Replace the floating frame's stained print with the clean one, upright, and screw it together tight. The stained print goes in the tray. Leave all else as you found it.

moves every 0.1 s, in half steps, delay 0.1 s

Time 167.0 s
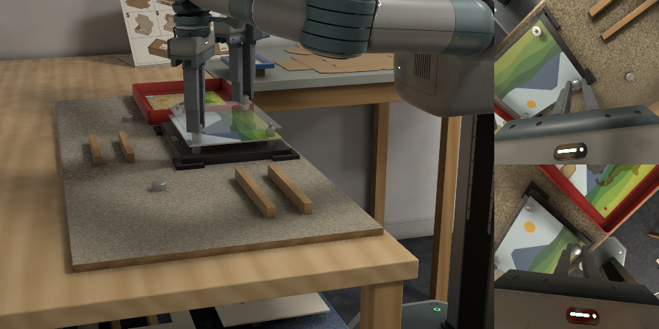C518 R495593653500600500572500569024e495494732 L474593595500600500471500404024e532535533

hold
hold
hold
R503498500500500500500
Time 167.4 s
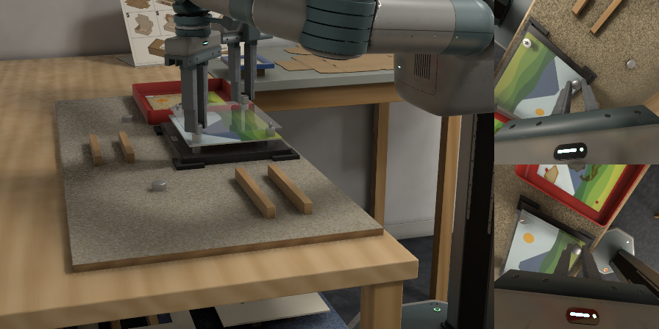C518 R495593653500600500582500558024e496493732 L474593595499600500457500410024e532535533

hold
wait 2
R503498500500498500510 L504498502502498499510
R503498500500498500508 L504498502502498499508
hold
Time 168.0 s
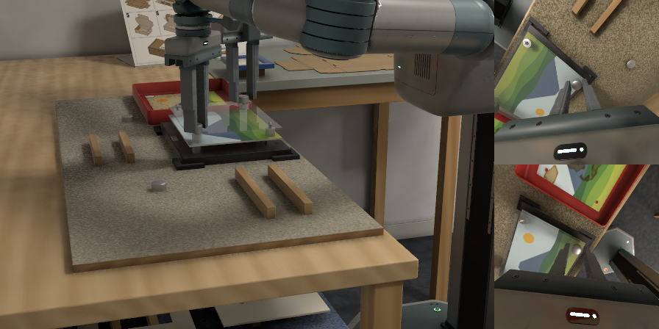C518 R495593653500600500582500558034e496493732 L474593595500600500457500410033e532535533

L500500500500500500500
R500498500500496500500 L500500500500496500500
R503500500500460500500 L501500502500460500500
R503500500500416500500 L503498500500416500500
